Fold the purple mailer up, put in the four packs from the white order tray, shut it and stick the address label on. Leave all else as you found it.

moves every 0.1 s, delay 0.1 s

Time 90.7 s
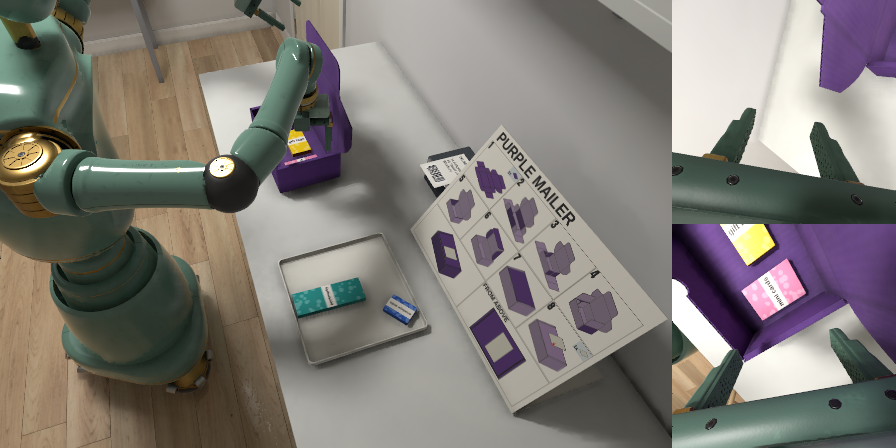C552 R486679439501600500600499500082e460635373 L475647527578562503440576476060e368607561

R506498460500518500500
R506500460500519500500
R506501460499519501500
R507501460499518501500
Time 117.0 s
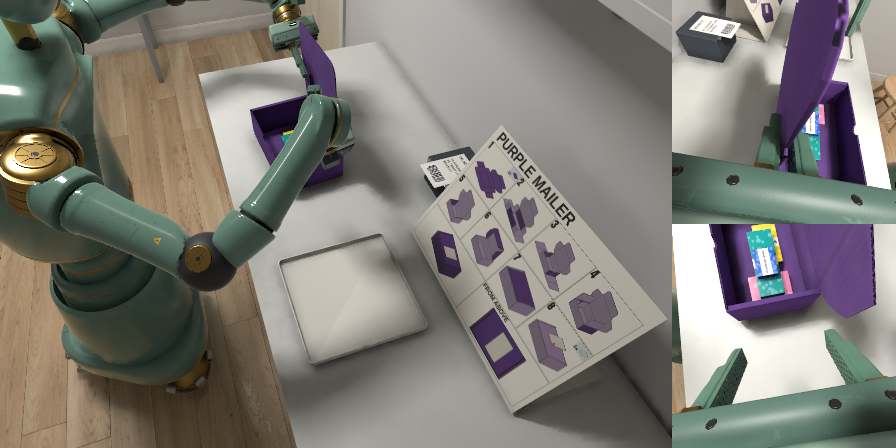C552 R495671423496588548591484538085e453651347 L486662488535555424407508463009e397638549

R516493522513499499500
R499496528508499499500
R486499516504500499500
R479501500
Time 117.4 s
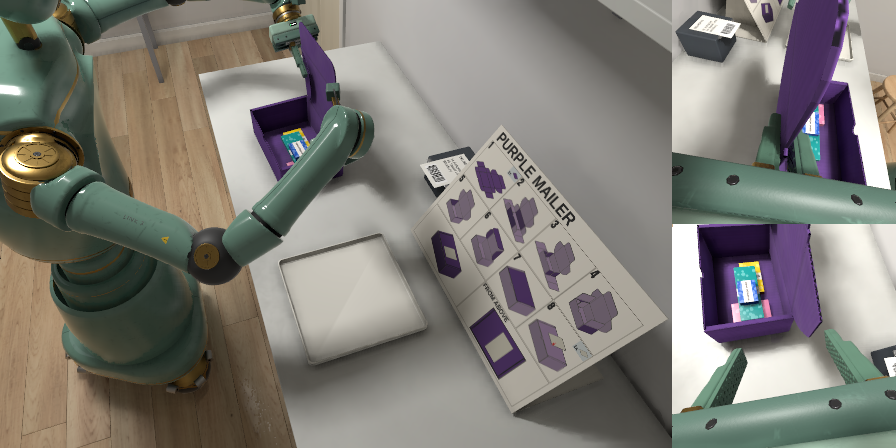C552 R503666430495575566590475536085e454654352 L486662488535555424407508463009e397638549

R477502493
R478502496
R478501501
R478501505
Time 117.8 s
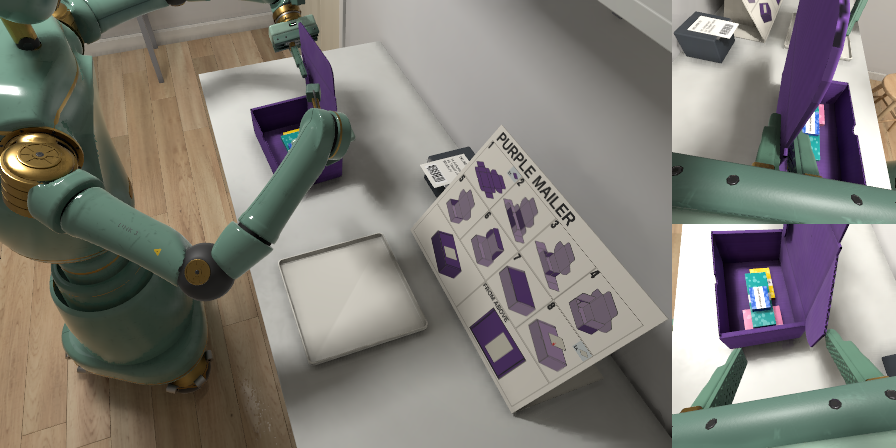C552 R496667429496574567590473535085e451656345 L486662488534555424407508464009e398638549

R480501510
R483501514
R487501517500499501500
R490500518
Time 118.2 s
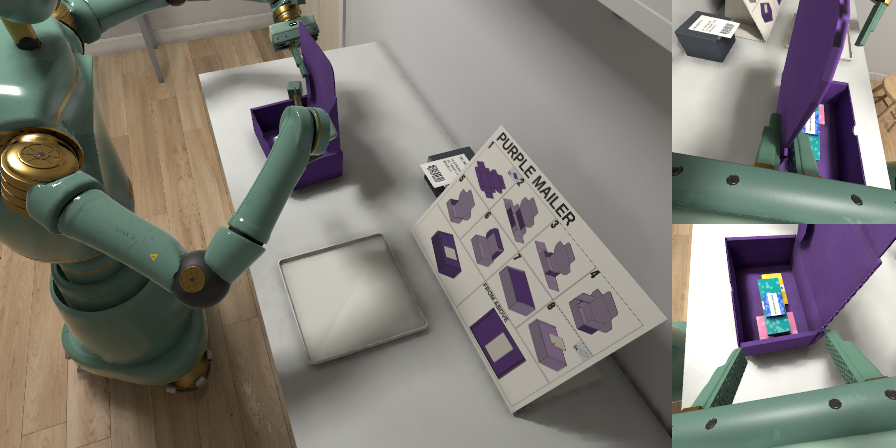C552 R487667433496574567590473535085e450658344 L486662488535555424407508463009e397638549

R494499517
R497499514
R499500509
hold
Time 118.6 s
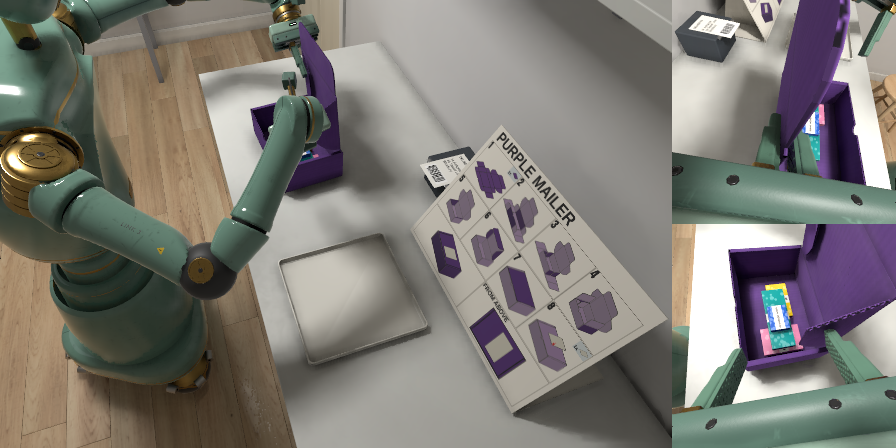C552 R484667440495574567590474535085e451658348 L486662488535555424407508463009e397638549

hold
R499499500
R498500500 L499500499501500498500
R496503498500498500500 L494501497503502493500
R493506497 L489502495506504488500
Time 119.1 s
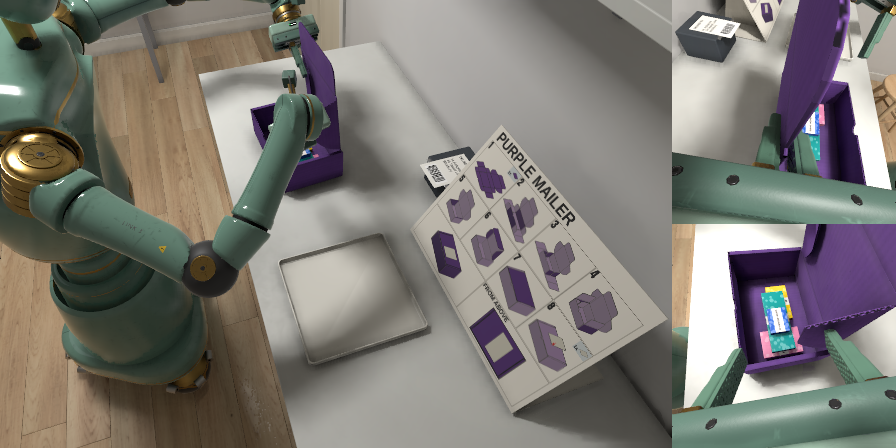C552 R484667441495574567590474535085e452658348 L486662488535555424407508463009e397638550

R490509496500498500500 L486503494507505485500
R487510495 L486504493508506485500
R487511495 L486505493508506485500
R488512495 L486507494508506485500
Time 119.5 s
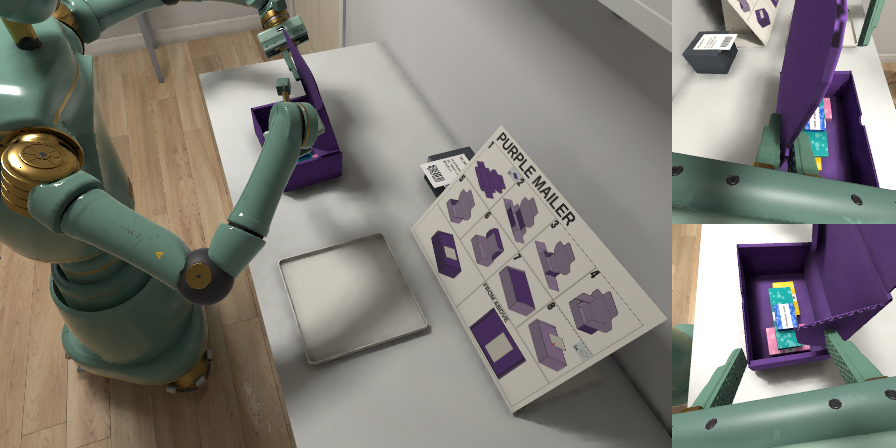C552 R481670439494574567589474537085e450660345 L482663486541554427409528469009e392640554

R489513496 L487508494508504485500e487502509
R490513497 L488509495508502486500
R490513497 L488510494508501486500
R491514497 L488511494508500485500
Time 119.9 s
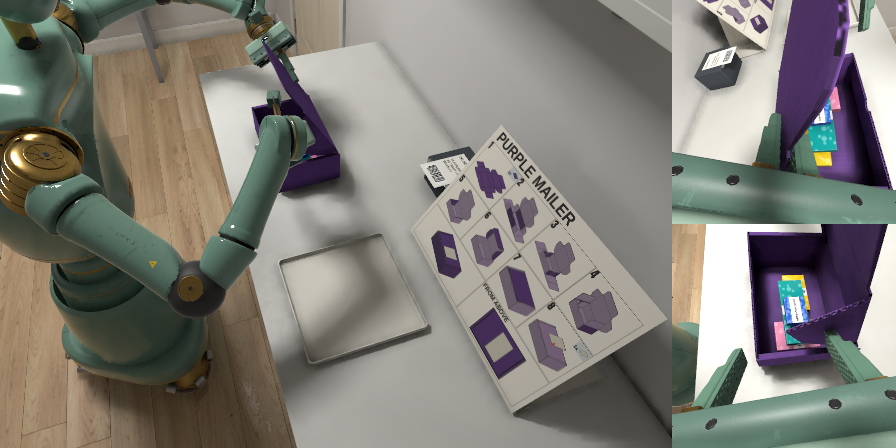C552 R476676437494574567589474537085e446663341 L477666484550552431417551478009e385642559

R493515497 L489512494507500485500
R495513495500500500483 L490512495507501486500
R502501481 L491513495507501486500
R510485470499500499500 L492512495507500487500
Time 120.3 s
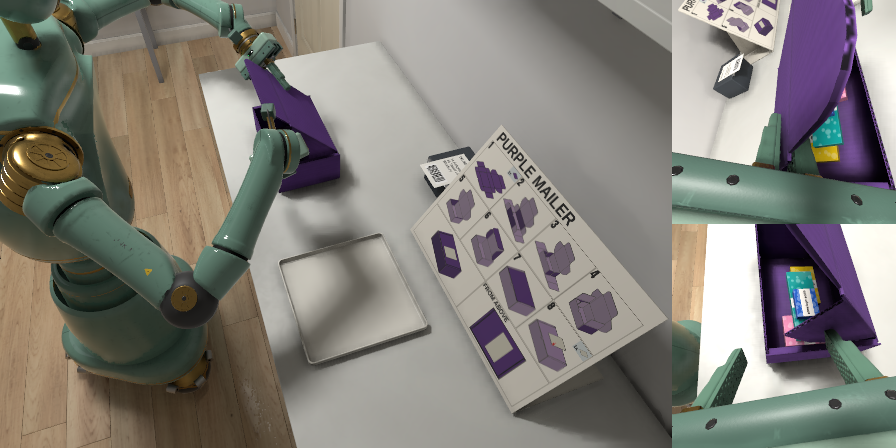C552 R472683435494574567589474537085e443666338 L471671482563545437433573486009e380644562

R514468480496501497500 L494508496504500492500
R513456499494502494500 L498504499502500497500
R513449509492503492500
R511450512492504492500
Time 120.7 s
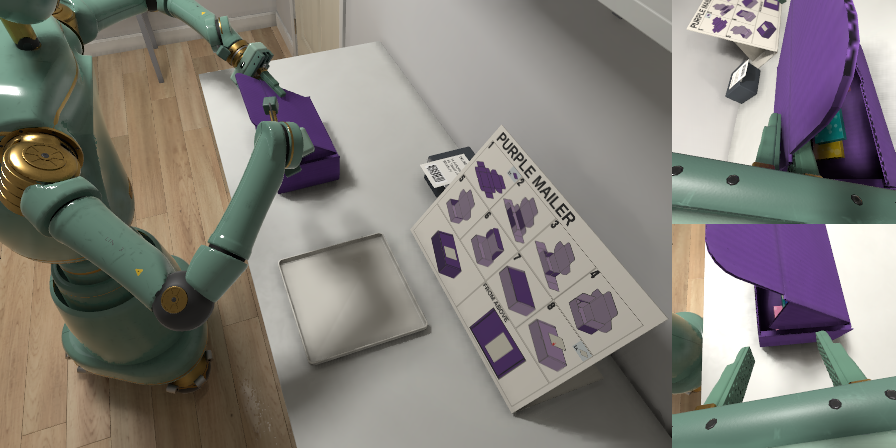C552 R477673427497576565589473537068e445658336 L469674480568540439444582491009e377649562

R504459521492504492500
R496471532492504492500
R487486542492504492500
R482497547492504492500e516484546
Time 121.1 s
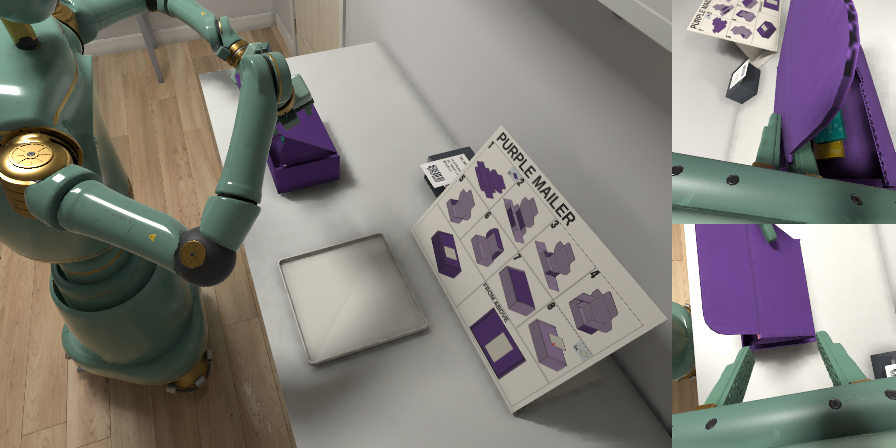C552 R480653437511584554587465536068e454644348 L469674480568540439444582491009e377649562

R479501549492504492500
R478501550493503492500
R478501550495502494500 L500501501
R479503545497501497500
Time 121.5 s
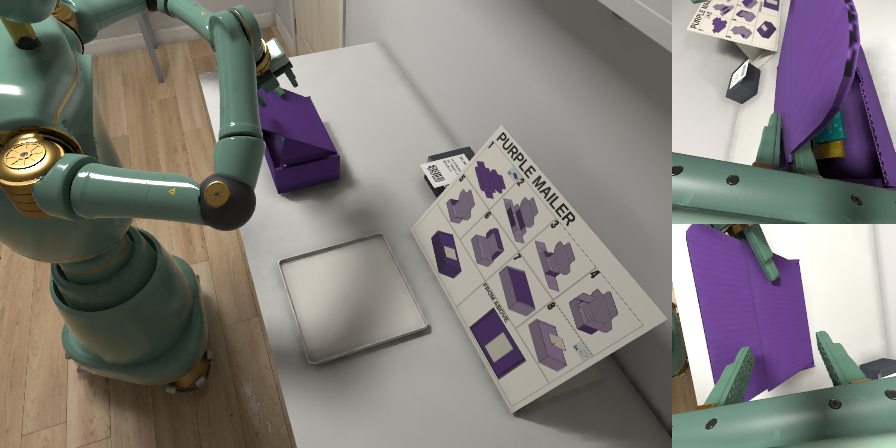C552 R471653458524587543584459535068e460636369 L469674480568540439444582491009e377649562

R480510525498501499500
R481518503
R485525494e501519494
R490528495
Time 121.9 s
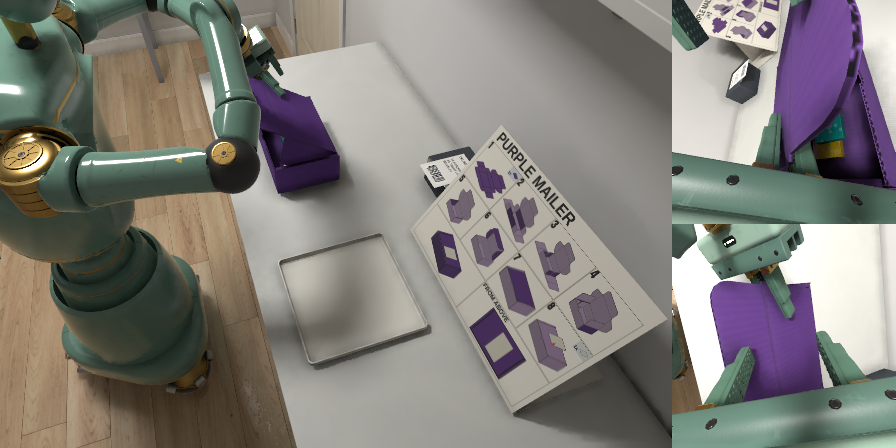C552 R463657469528588539583458535067e460633381 L469674480568540439444582491009e377649562

R497531498
R504532501
R513529504
R519526507
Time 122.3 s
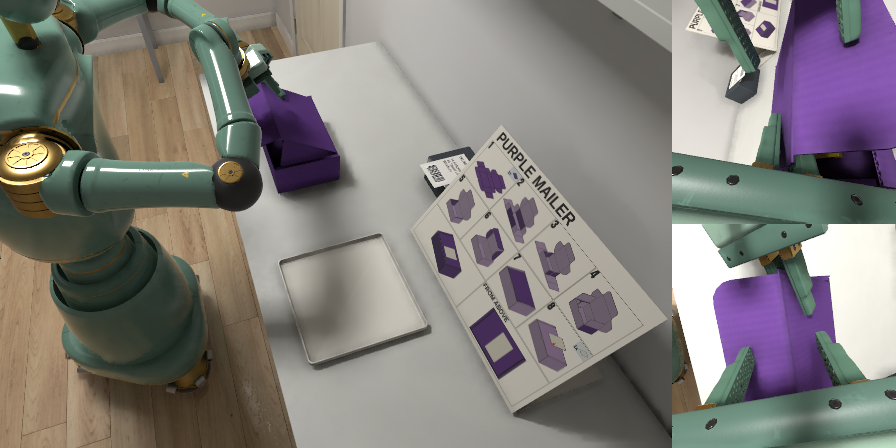C552 R462668469528587540583457535067e460643380 L469675480568540439444583492009e377649562

R524519509500500500500
R525512509
R518506506
hold
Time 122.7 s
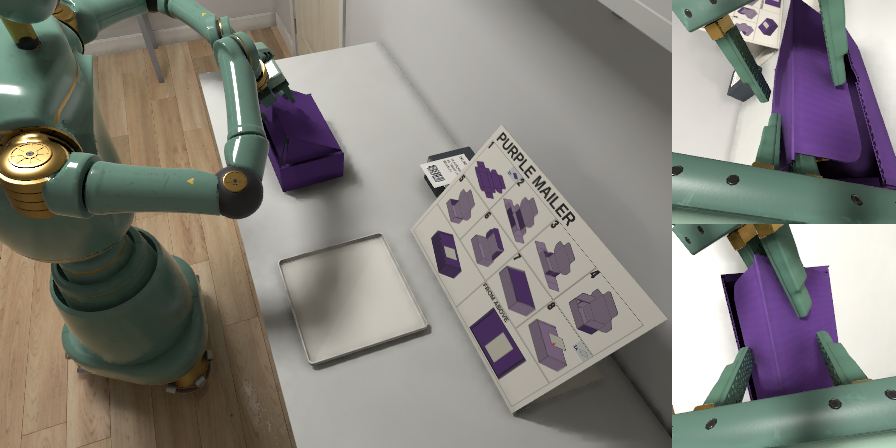C552 R470676472527588539584459536069e459649382 L470674481570540440445583490009e377649562

hold
hold
R502507501501501498500 L494504495503502496500
R500512501501502498500 L492510494505502490500
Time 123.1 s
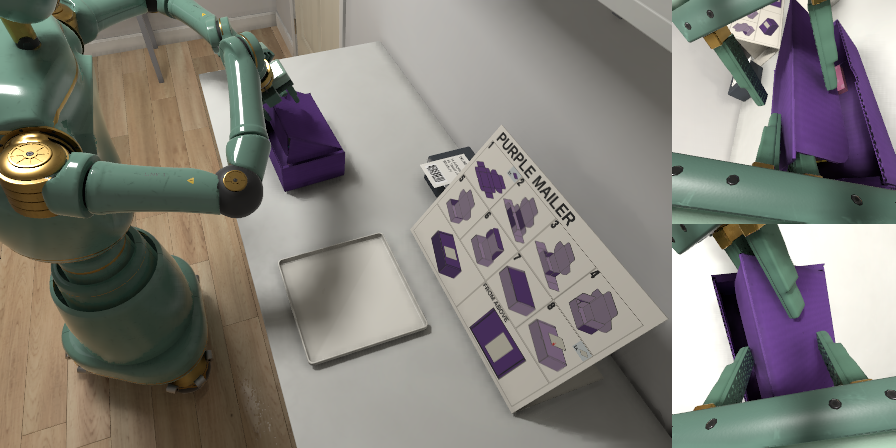C552 R471676473527588539584459536069e459649382 L470674481570539440445583490009e377649562

R497514500501502499500 L490513494506502488500
R495512499 L491513493506502488500
R497507499 L493510494504502493500
L496505495
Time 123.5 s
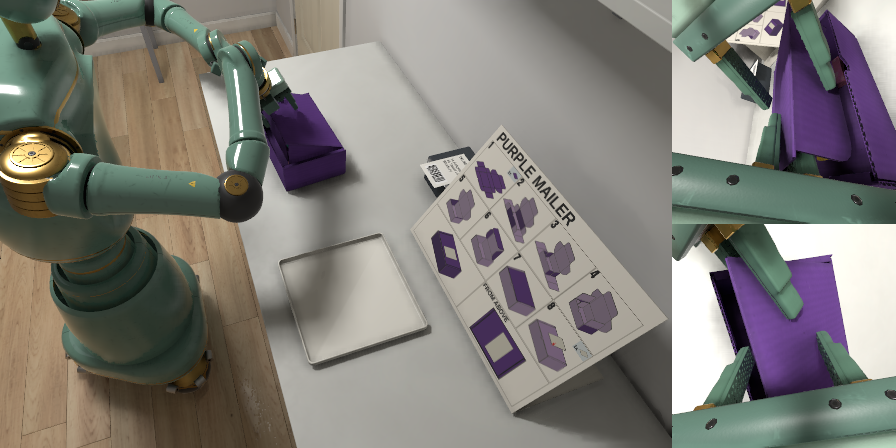C552 R469682472528588538584459534069e459652382 L468678481576530443461592496009e372661561

hold
hold
L499499500500500500500
hold
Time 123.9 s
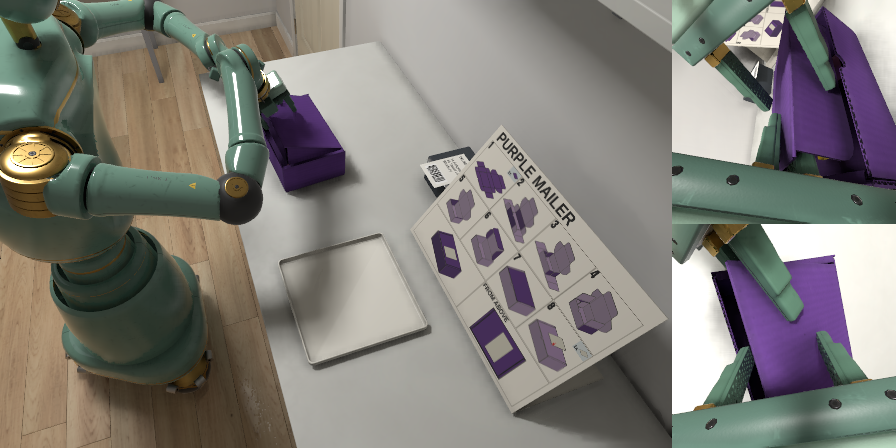C552 R469683472528588538584459534069e459653382 L467679480577529443463593497009e372662561

hold
hold
L499499500500500500500
hold
hold
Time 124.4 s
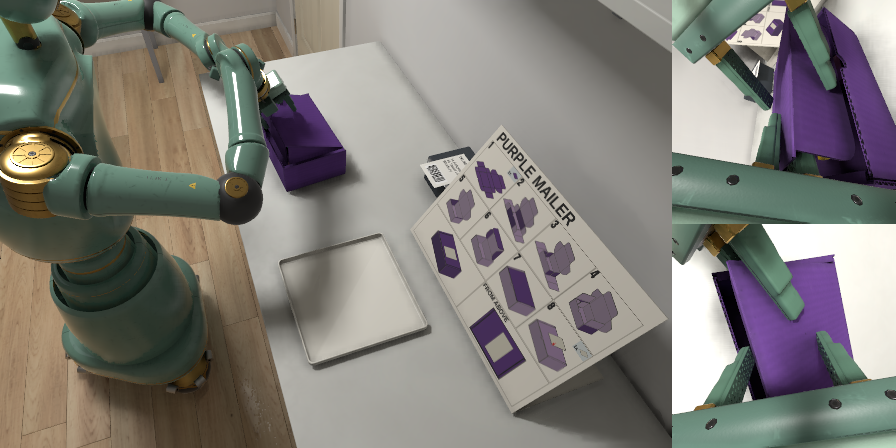C552 R469682472528588539584458534068e459653382 L468679481577529444463593496009e372662561

L499500499
R502500499500500499516 L499500499500500500514
R500501500500499501500 L499500499500500500505
R497502501499497505500 L499500499501501500514
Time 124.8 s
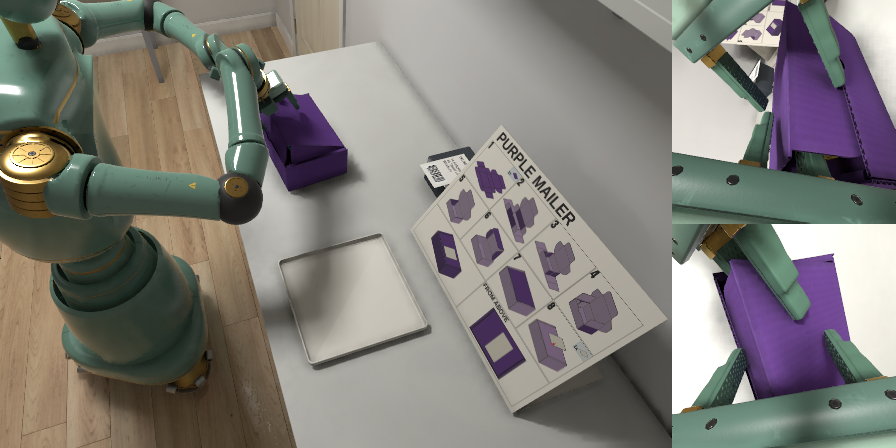C552 R469682472528588538584458534084e459653382 L468679481577529444462593496023e372662561

R496505502498497505500 L497501500
R498508501 L492504501501502500500
R499507500 L489503504501502500500
R498506499 L487502508501501500500
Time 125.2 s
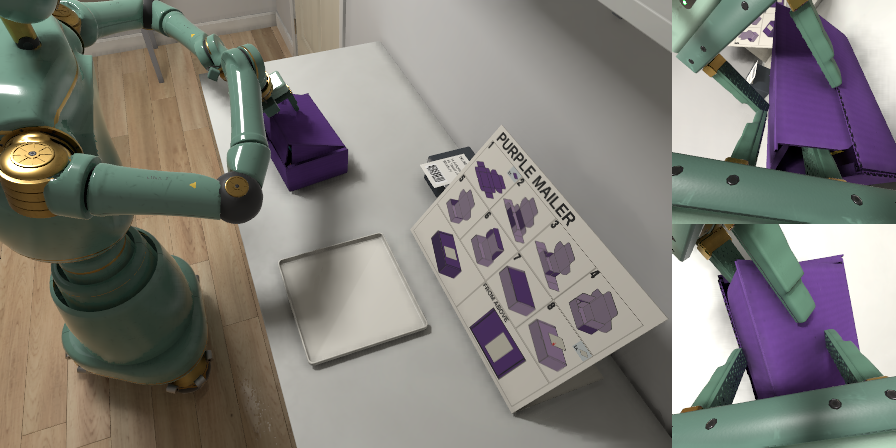C552 R468684473523590538585463537085e459653383 L466680481576530443462593498037e371662562

L488501512
L490500513
L487499518499499504500
L482497524498497509500
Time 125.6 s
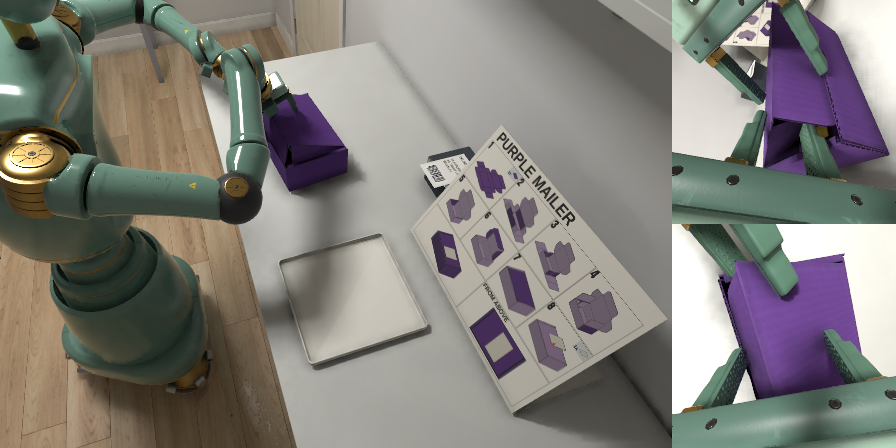C552 R468684473522590538585463537084e459654382 L461680486576530442462592499038e365659565

L482493530497496513500
L486488536496495516500
L492488529497496513500
hold
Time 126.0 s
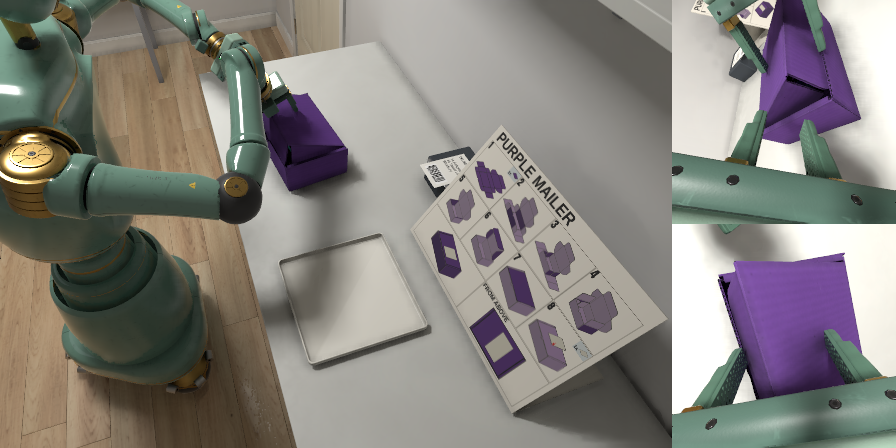C552 R468684473522590538585463537084e459653382 L454677500573542446445583491037e355645570

L500499502
L501500500
hold
hold
hold
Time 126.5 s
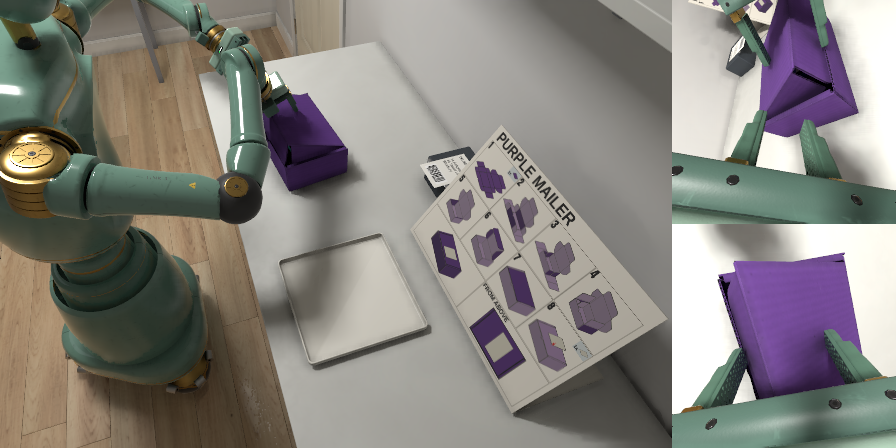C552 R468684473522590538585463537084e459653382 L453676501572544446443582491037e354642570

hold
L500500499
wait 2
L501500500
R501499500
R498494498 L500500500
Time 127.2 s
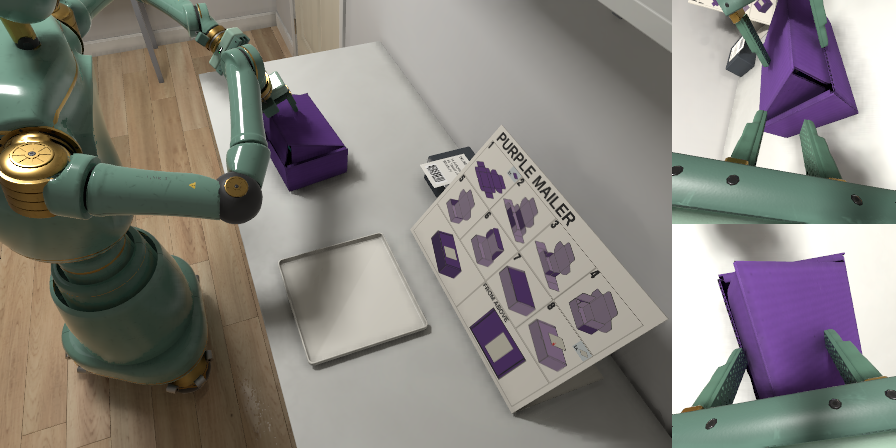C552 R468684473522590538585463537084e459653382 L454676501572544446443582491037e354642570

R484492489502498496500
R472496480503496494500
R476506483502497496500
R488515492
